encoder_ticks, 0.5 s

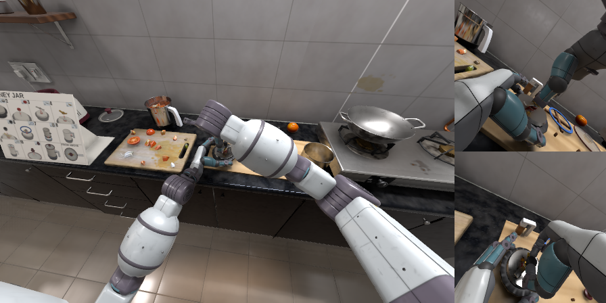R joints 81 13 -64 109 19 -113 80, 677 104 74, 0 0 -100, 96 -27 0, 8, tips 25 39 133, 27 77 136, 9 56 78. L joints 19 17 -9 125 15 -32 74, 663 110 41, 55 -77 -31, -83 -54 -13, 118, tips 24 -3 155, 38 -152 142, 7 -131 154. Torso joints 442. Base. Head 10 47. Camera 212 14 547, 67 12 -73, 17 -99 0
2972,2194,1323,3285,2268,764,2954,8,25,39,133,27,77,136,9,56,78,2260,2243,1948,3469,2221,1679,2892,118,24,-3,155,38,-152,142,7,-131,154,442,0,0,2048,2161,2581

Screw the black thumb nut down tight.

3061,2200,1226,3260,2359,735,3138,0,26,57,125,30,58,125,9,56,78,2261,2243,1949,3469,2221,1676,2893,103,21,-28,155,37,-152,142,7,-107,155,441,0,0,2048,2160,2581
